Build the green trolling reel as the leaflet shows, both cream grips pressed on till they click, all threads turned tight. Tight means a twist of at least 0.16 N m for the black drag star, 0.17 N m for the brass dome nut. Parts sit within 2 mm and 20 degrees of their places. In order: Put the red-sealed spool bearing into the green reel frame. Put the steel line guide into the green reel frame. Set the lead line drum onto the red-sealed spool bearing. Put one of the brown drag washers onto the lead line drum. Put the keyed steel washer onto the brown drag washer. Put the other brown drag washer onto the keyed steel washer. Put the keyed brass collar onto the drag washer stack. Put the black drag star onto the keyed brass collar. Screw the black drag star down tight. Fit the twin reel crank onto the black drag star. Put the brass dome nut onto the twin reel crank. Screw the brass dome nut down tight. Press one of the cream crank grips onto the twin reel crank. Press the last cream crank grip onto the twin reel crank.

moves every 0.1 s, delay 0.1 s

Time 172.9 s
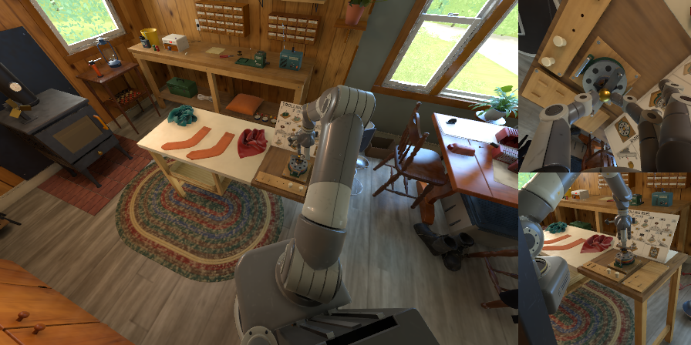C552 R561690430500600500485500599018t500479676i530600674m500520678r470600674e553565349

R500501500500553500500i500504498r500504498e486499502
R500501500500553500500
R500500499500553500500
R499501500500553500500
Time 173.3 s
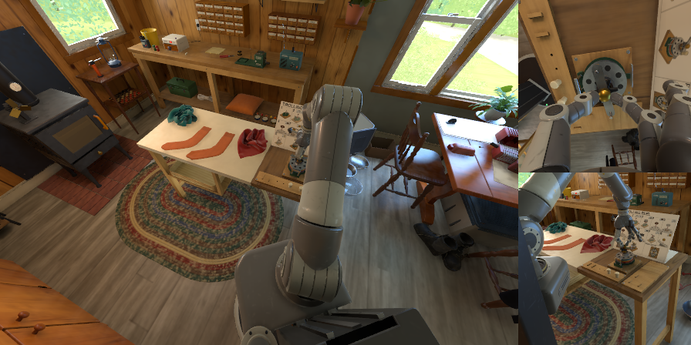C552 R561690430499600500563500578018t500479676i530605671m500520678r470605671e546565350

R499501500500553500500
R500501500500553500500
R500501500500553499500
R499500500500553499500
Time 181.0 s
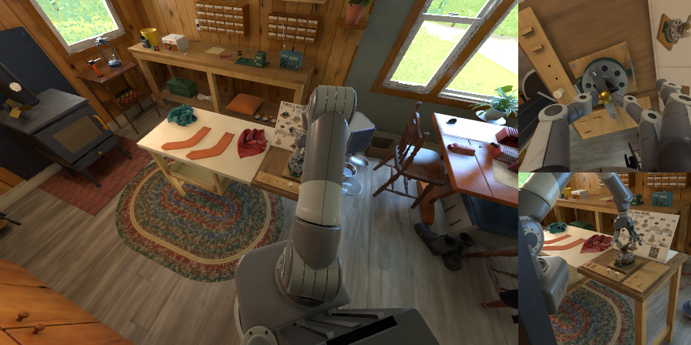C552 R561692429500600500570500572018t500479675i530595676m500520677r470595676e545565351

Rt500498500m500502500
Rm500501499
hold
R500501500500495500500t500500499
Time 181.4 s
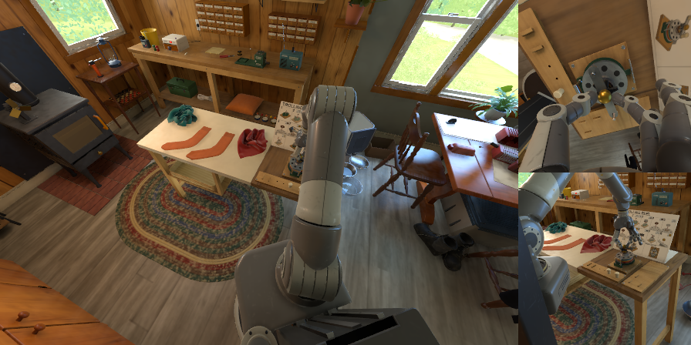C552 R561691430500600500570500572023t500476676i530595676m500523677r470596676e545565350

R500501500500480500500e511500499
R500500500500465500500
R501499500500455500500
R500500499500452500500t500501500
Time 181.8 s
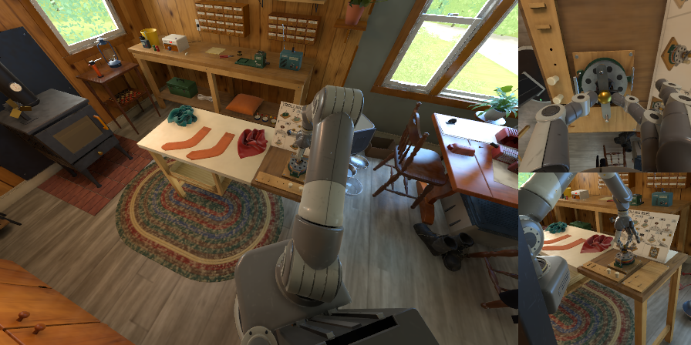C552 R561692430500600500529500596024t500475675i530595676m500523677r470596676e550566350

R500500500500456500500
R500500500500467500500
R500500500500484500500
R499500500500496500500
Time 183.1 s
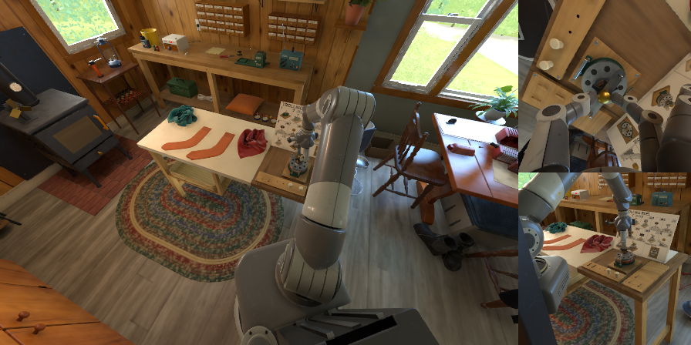C552 R561692430500600500480500598020t500476675i530624658m500520677r470623658e554566349

R500499499500517500500t500526488i500492507m500461479r500492506
R500499500500530500500t500525489i500492506r500492506
R499499500500539500500i500493505r500492505
R499499500500541500500i500494504r500492505
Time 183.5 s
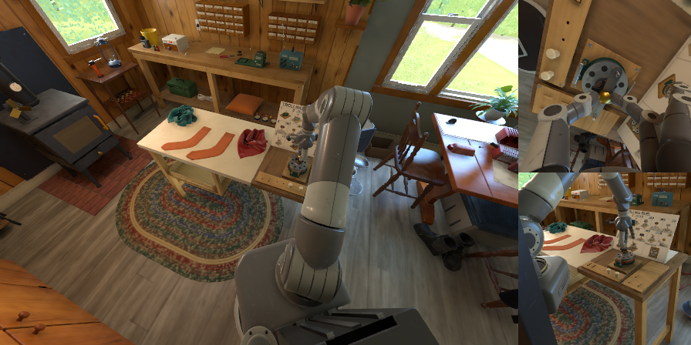C552 R561692430500600500505500600017t500479674i530613667m500519677r470613666e552566349

R500499500500538500500i500495503r500492505
R500499500500531500500i500496503r500492505
R500498500500523500500i500496502r500492504
R499498501500518500500r500493504
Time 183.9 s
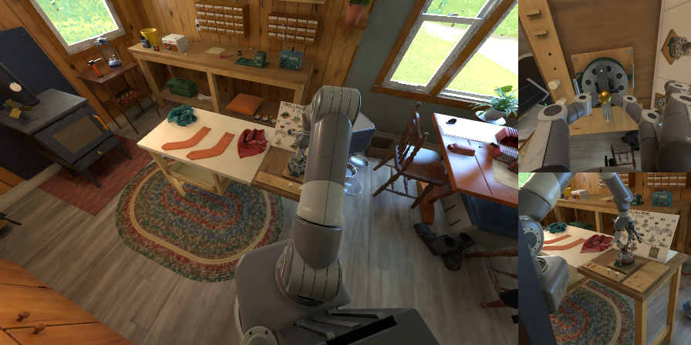C552 R561692429500600500558500582017t500479674i530607671m500519677r470603672e547566350

R500498500500516500500i500499500r500494503
R500498499500513500500i500497502
R501498499500507500500i500495502
R501498499500503500500
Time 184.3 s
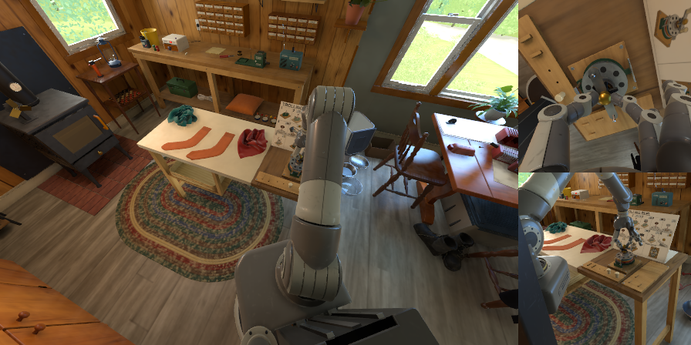C552 R561692430500600500575500566017t500479675i530604672m500519677r470595676e544566351

hold
Ri500496502
Rt500515494i500498501m500476490
Rt500503499i500501500m500495499
Rt500499500m500501500
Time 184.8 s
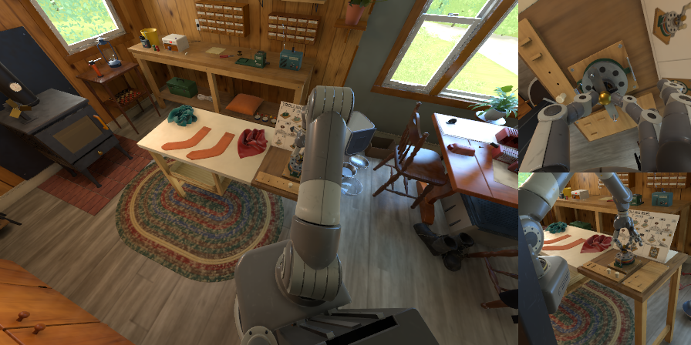C552 R561692430500600500577500564017t500478675i530597676m500519677r470595676e544566351

Rt500498500m500502500
Rt500498499m500502499
hold
hold
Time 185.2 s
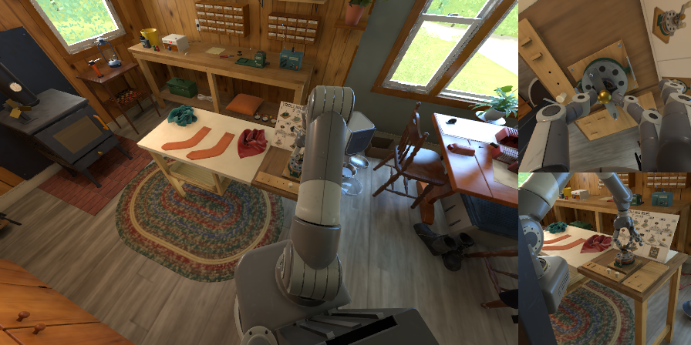C552 R561692430500600500577500564024t500475675i530599675m500522677r470595676e544566351

Rt500499500
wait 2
R499493500t500499500i500503498m500503500r500504498
R500486499501501501500
R500481493503506502500t500498501i500507496r500508496
R501481486505511504500t500498501i500514491m500502501r500516491
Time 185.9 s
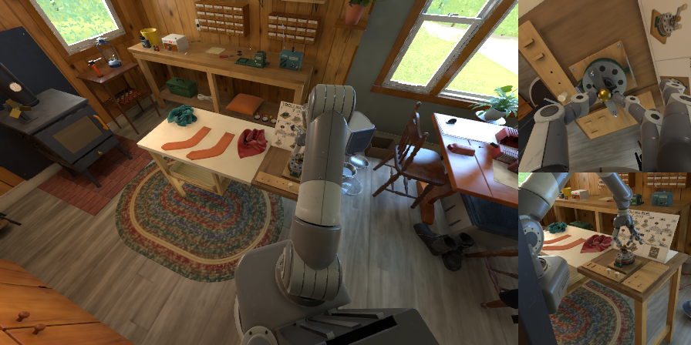C552 R561689430499600501578500563027t500474674i530601673m500524677r470597675e544564349

R501488479507513504500t500497501i500516489m500502501r500518489
R500499473507513504500i500515489r500516489e509476475
R499509468507514504500i500510492r500512491
R500516466508514504500i500507495r500508493
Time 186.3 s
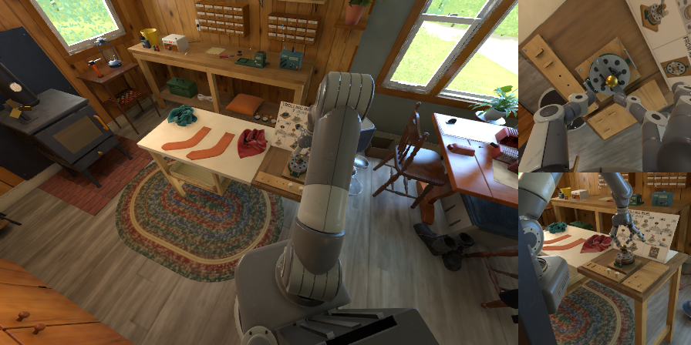C552 R561685420494599513589499545032t500471675i530619661m500527678r470618663e547550337

R500520464508514504500i500504497
R500523462508514504500
R500524463508514503500r500502499
R500525464508514502500
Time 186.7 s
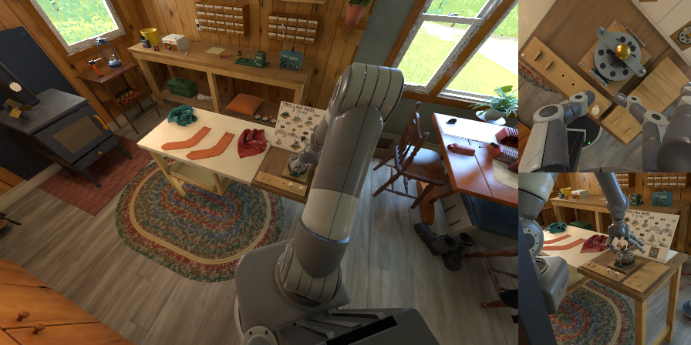C552 R561693406493597524596500527032t500471675i530624657m500527678r470623658e552546331

R499525467508513501500
R499524470507511501500
R500518480506508501500
R500512490504505500500
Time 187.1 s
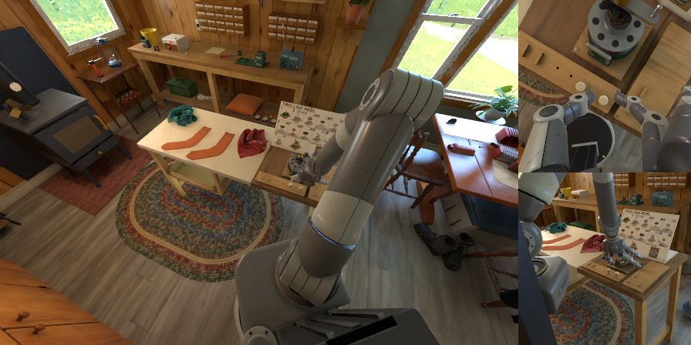C552 R561703391497593536600500508032t500471675i530624657m500527678r470625657e567548327

R499507496
hold
hold
hold
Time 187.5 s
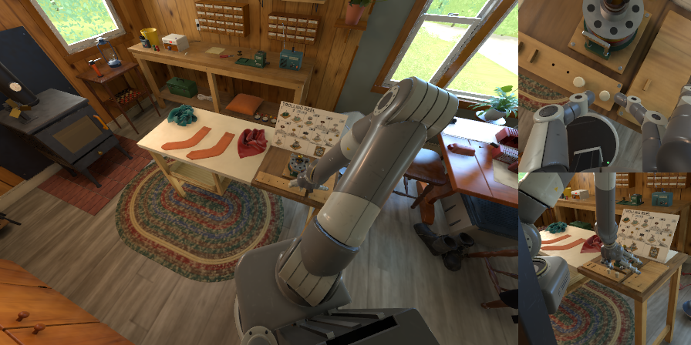C552 R561707389499592540600499504032t500471675i530624657m500527678r470625657e573552326

hold
hold
hold
R501506500500500501500
R501512501
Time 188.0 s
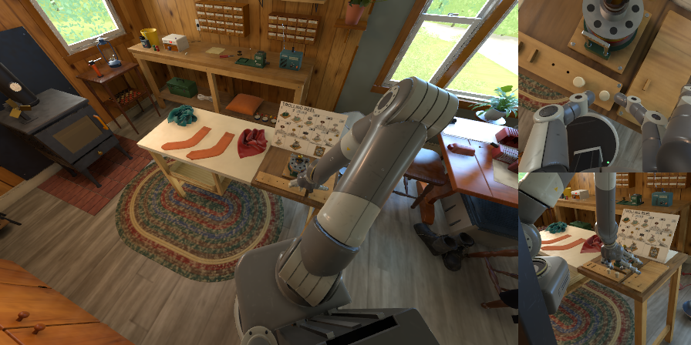C552 R561708389499592540600500504032t500471675i530624657m500527678r470625657e574552327

R501516501
R500516500
R500513500
R500508500
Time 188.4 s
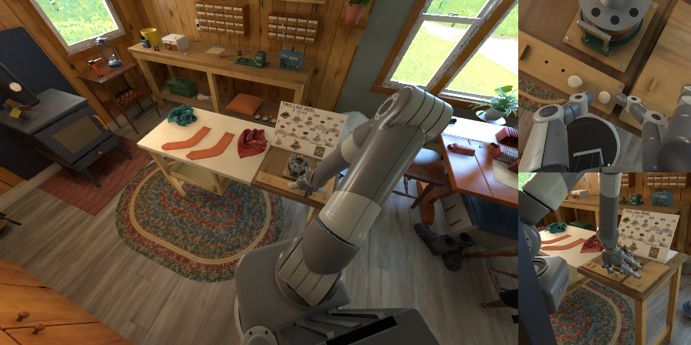C552 R561714389498592539600500504032t500471675i530624657m500527678r470625657e577557329

R500504500
hold
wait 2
Rt500504500m500496500
hold
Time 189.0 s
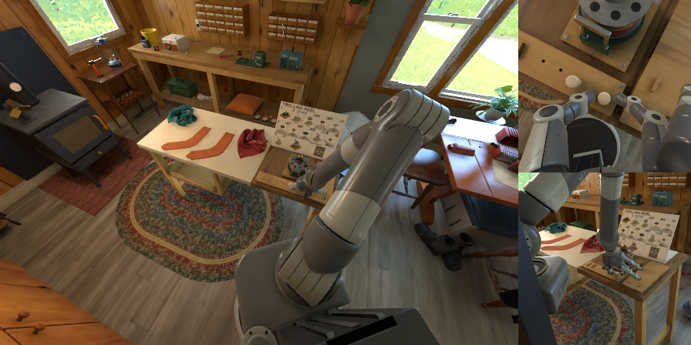C552 R561715389498592540600500504032t500471675i530624657m500527678r470625657e579560331

Rt500504500m500496500
Rt500504500m500496500
Rt500504500m500496500
Rt500504500m500496500
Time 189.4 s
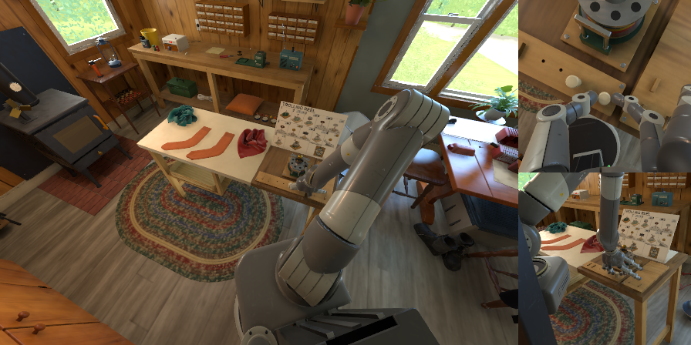C552 R561715389498592540600500504022t500476675i530624657m500521678r470625657e579560331

Rt500504500m500496500
Rt500503499m500495498r500499501
Rt500510496i500496504m500484493r500494505
Rt500516493i500493506m500473488r500493506
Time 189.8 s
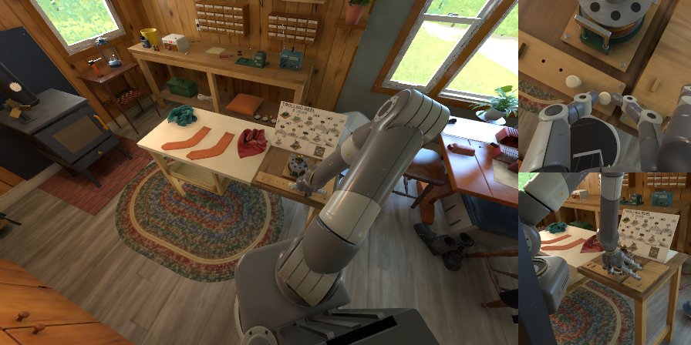C552 R561715389498592540600500504018t500478676i530624657m500519678r470624657e579559331

Rt500518492i500493506m500472487r500492506
Rt500518492i500492506m500472487r500492506
Ri500492506r500492506
Rt500518493i500492506r500492505
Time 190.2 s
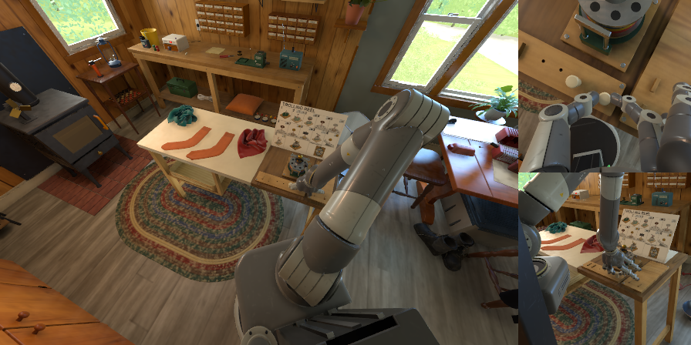C552 R561715389498592540600500504015t500479675i530615665m500518677r470614665e579560331

Ri500492505r500492505
R500497499i500493504r500492505
R500494499r500492505
R499489502i500494503r500492504
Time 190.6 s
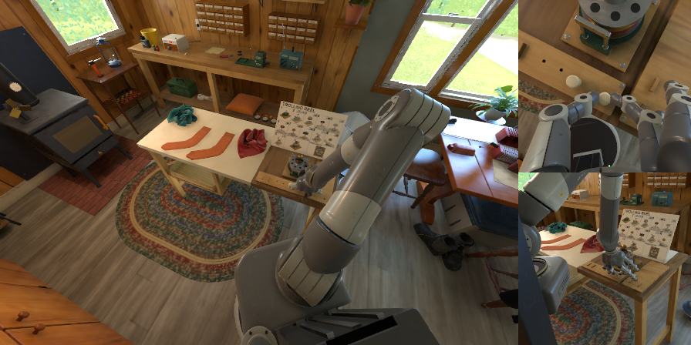C552 R561715389498592540600500504015t500479675i530605671m500518677r470604672e579559330

R498484507i500494503
R496478516499499500500i500494503r500496502
R494471527499498500500i500495503r500496501
R492467535500497500500i500495502r500497501
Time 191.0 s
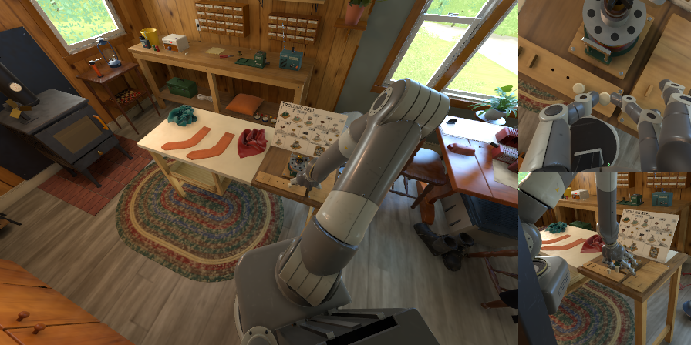C552 R560707394498592539600501505015t500479675i530599674m500518677r470597675e572553329

R491467537500497500500
R491468538
R491469539500498500500
R491469539500497500500
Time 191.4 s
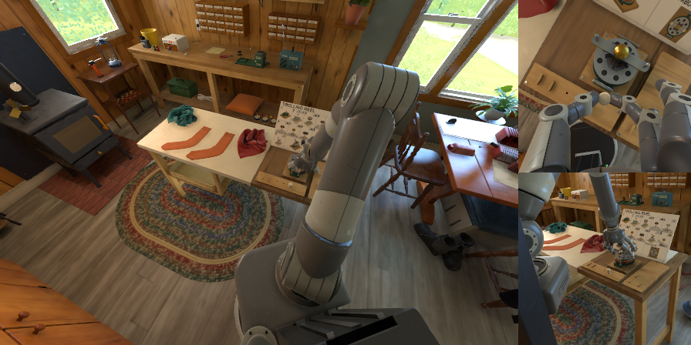C552 R556692410496592539600501508015t500479675i530595676m500518677r470595676e555546330

R492470538500497499500
R492475538500497499500
R491483538500497500500
R494494530
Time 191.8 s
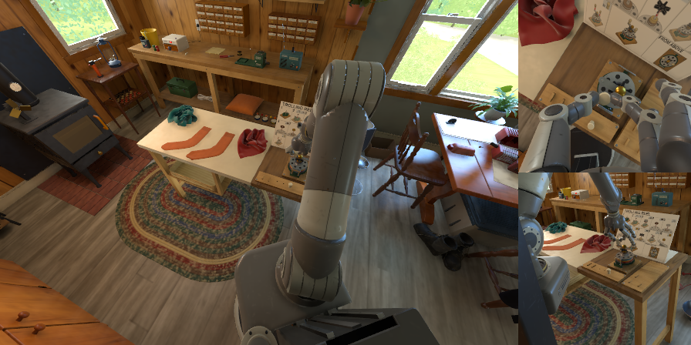C552 R552680427494592539599501513015t500479675i530595676m500518677r470595676e542545333

R497505515501499500500
R498508505
R500505500
hold
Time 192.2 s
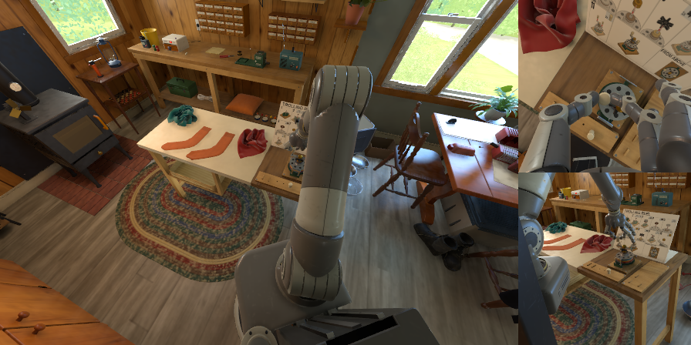C552 R550681434494592539599501514015t500479675i530595676m500518677r470595676e540549337

hold
hold
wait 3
R499503500
R499507500499499499500
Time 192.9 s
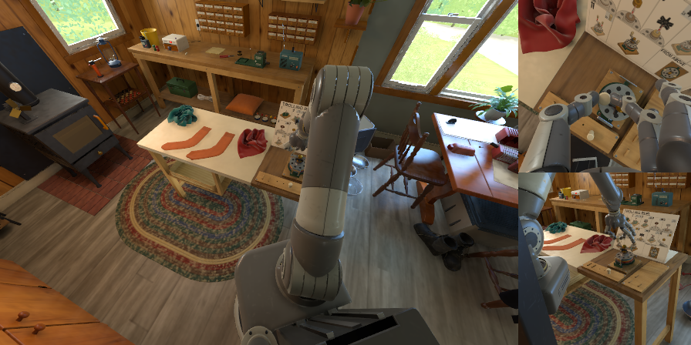C552 R550682433494592539599501514015t500479675i530595676m500518677r470595676e541549337

R499509501
R499510501500500500500
R500509500
R500507499
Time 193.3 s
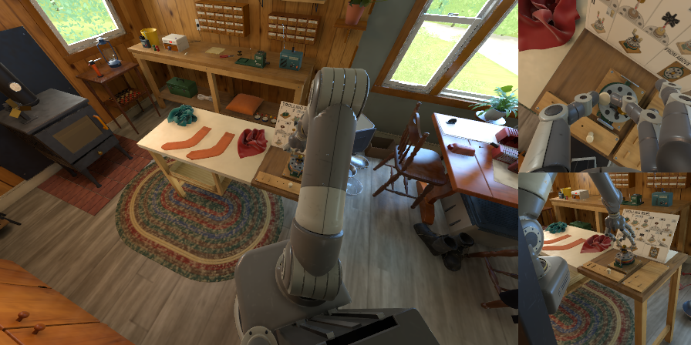C552 R550685434494592538599500515015t500479675i530595676m500518677r470595676e541551339

hold
hold
hold
R500504500
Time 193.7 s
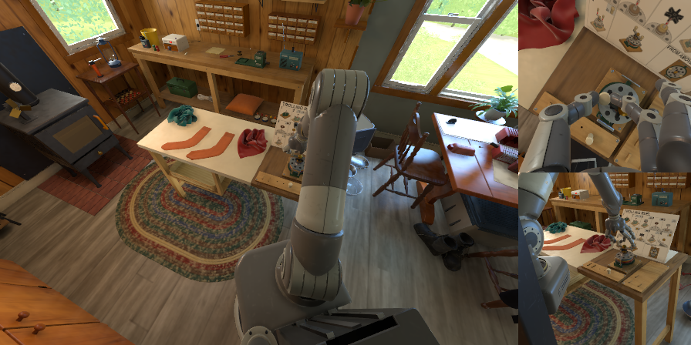C552 R550687433494592539599500515015t500479675i530595676m500518677r470595676e541552340

R500508500
R500509500
R500512499
R500512499
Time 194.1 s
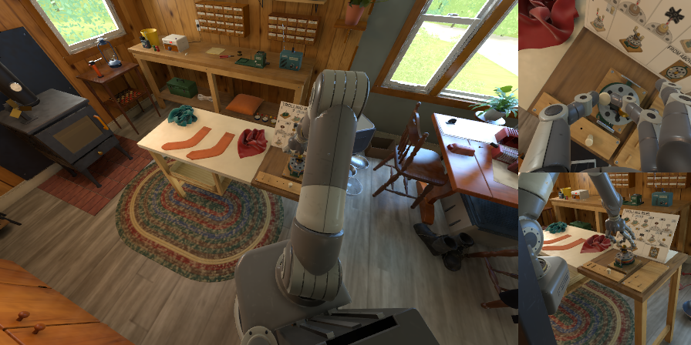C552 R550688434494592539599500515015t500480675i530595676m500518677r470595676e542553341

hold
hold
R500507500
R500502500
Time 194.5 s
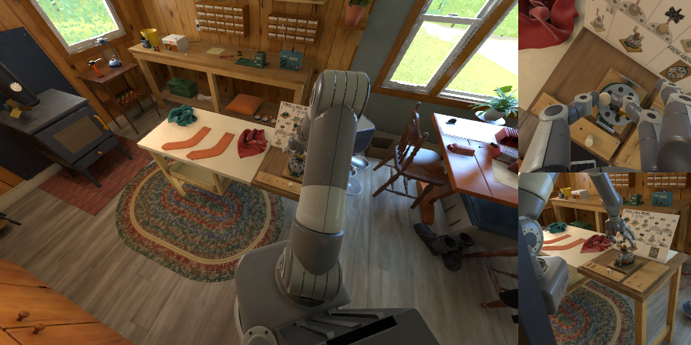C552 R550688434494592539599500515015t500480675i530595676m500518677r470595676e542553341

R500499500
R500497500
R500496500
hold
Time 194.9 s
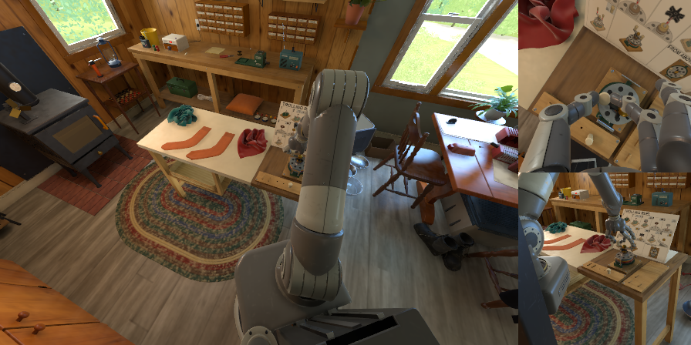C552 R550688433494592538599500515015t500479675i530595676m500518677r470595676e542552340

hold
Rt500509497m500485495
Rt500500499m500499500
Rt500499500m500501500
Rt500497500m500502500
Rt500497500m500503499
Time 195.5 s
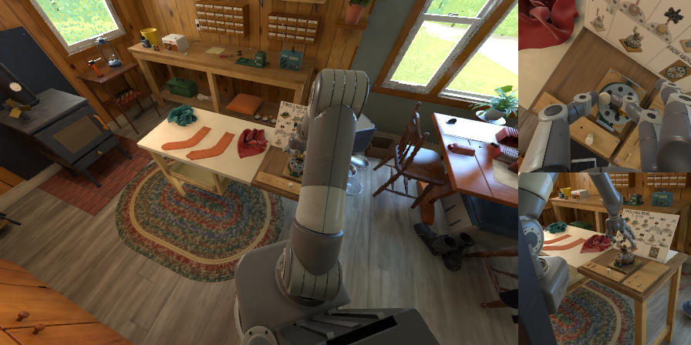C552 R550687434494592539599500515019t500478675i530595676m500520678r470595676e541552340

Rt500494500i500509496m500506500r500509496
Ri500517491m500506500r500519490
Rt500496500i500517490r500520488
Ri500516489r500516489
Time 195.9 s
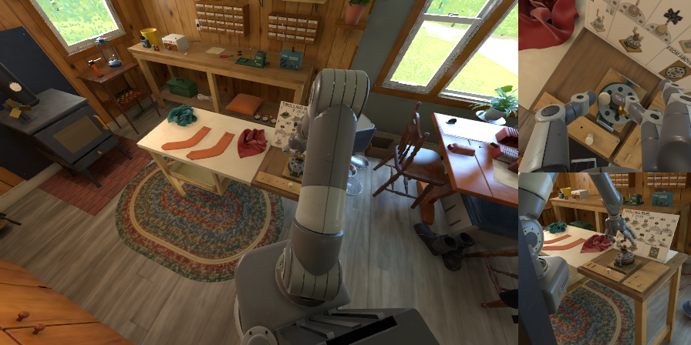C552 R550687434494592539599500515029t500473675i530603672m500525678r470604672e541552340

Ri500514489r500512491
Rt500499500i500511492r500509493
hold
Ri500503498
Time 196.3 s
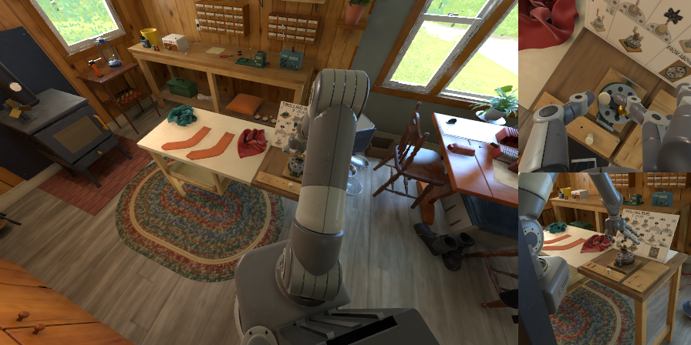C552 R550687434494592539599500515032t500471675i530622659m500527678r470623659e541552340

Rm500501500r500501499
hold
R500496499
R499488499
R498488489
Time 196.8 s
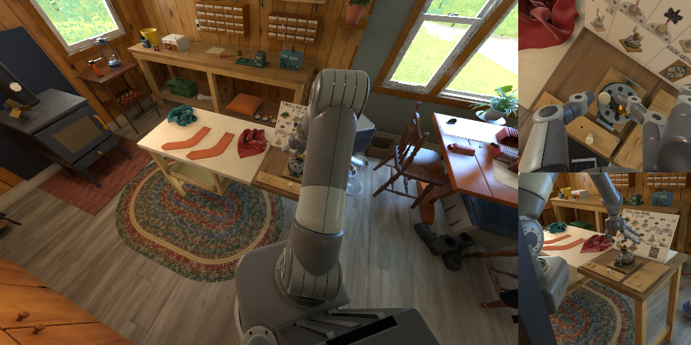C552 R550686433494592539599500515034t500471675i530624658m500528678r470623658e541551339

R497498471i500501499
R497510459
R497520456500499500500
R496527457
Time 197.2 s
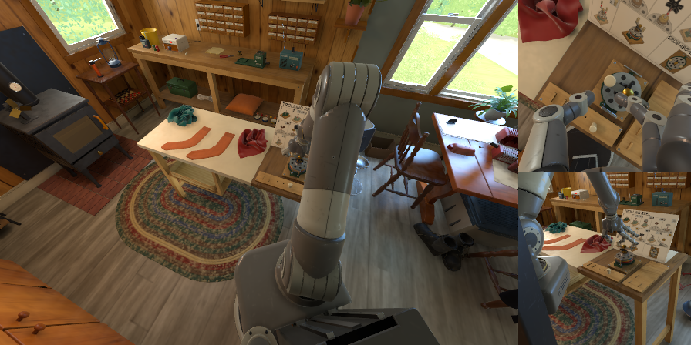C552 R549686421494592539599500515034t500471675i530624658m500528678r470623658e545545332

R496531457
R496531459
R496530462
R497525471
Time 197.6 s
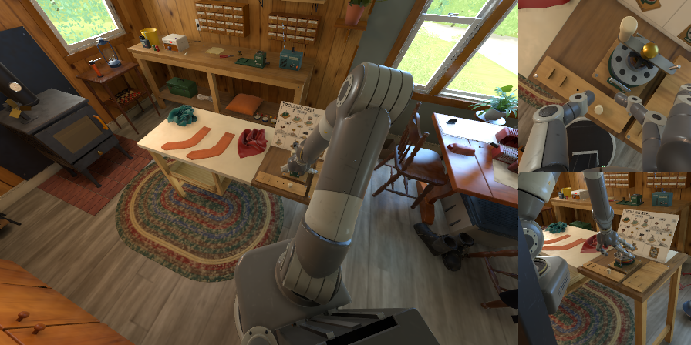C552 R547698404494592539599500516034t500471675i530623658m500528678r470623658e556547331

R498518483
R499511492
R500505497
hold
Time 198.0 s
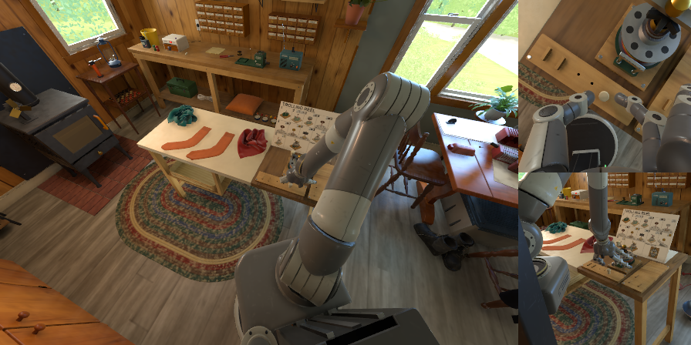C552 R546707395494592539599500516034t500471675i530623658m500528678r470623658e565552332

hold
hold
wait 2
R500506500e501505505
R500512500501499500500e505510508
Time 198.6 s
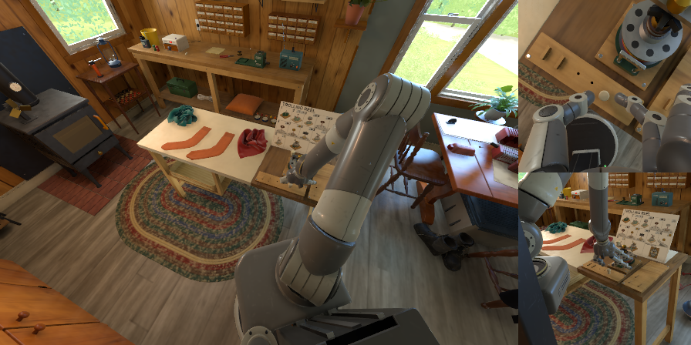C552 R546707395494592539599500516034t500471675i530623658m500528678r470623658e565552332

R499516500e509514509
R500516500e509515509
R500512500e507512507
R500508500e505508505
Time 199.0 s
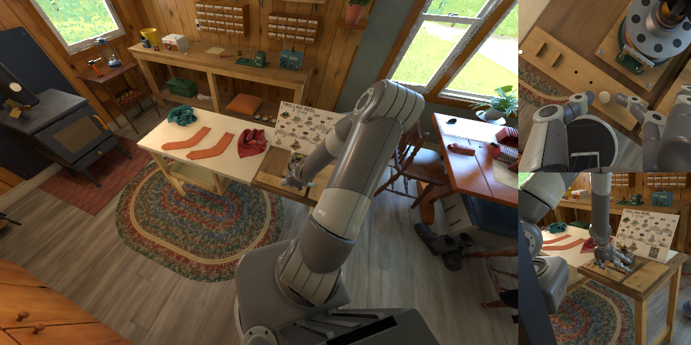C552 R546713395493592539599500517034t500471675i530623658m500528678r470623658e568558336

R500504499e502504503
Re500501501
hold
hold
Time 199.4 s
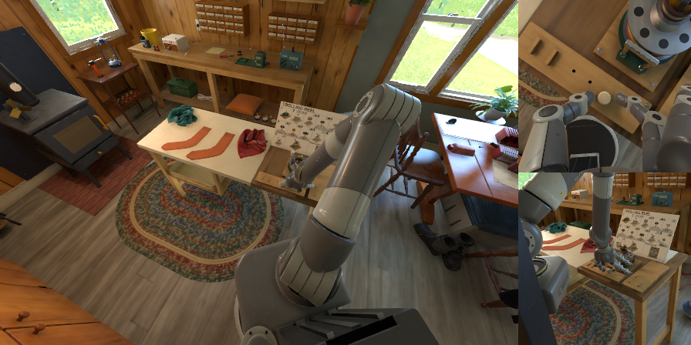C552 R546716395493592539599500517034t500471675i530623658m500528678r470623658e569560337

Rt500504500m500496500
hold
Rt500504500m500496500
Rt500504500m500496500
Rt500504500m500496500
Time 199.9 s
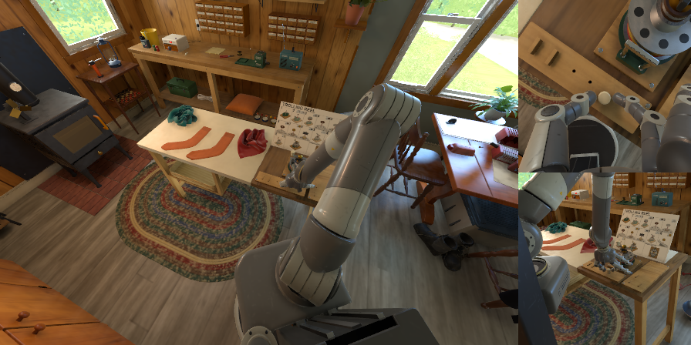C552 R546716395493592539599500517027t500474675i530623658m500524678r470623658e569560337

Rt500504500m500496500
Rt500504500m500496500
Rt500499500m500501500
Rt500506498i500499500m500490496r500499500
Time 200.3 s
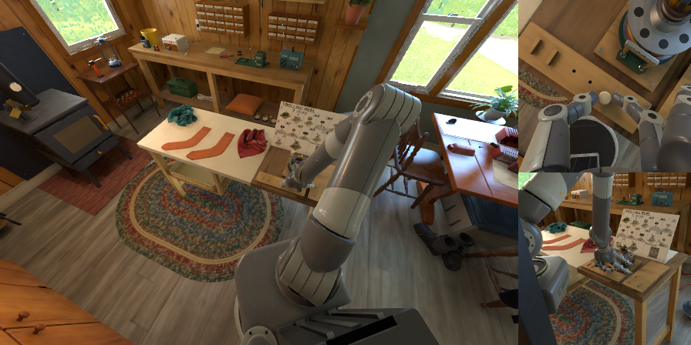C552 R546716395493592539599500517020t500478676i530623658m500521678r470623658e569560337

Rt500513495i500496503m500478491r500496503
Rt500519492i500493506m500471487r500493506
Ri500494505m500473488r500494505
Rt500519492i500495504m500473488r500495504
